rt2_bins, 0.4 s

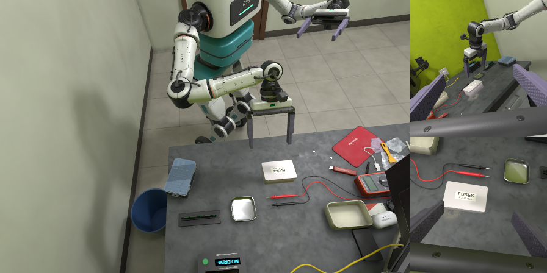R 531 -359 161, 36 -36 -86, -70 -71 0, 128. L 432 94 318, 7 -100 -7, -97 -5 -22, 128. Camera 689 -803 861, -43 37 -82, 74 66 -9

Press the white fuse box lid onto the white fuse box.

0 127 128 129 128 128 128 0 128 128 128 128 128 128 0
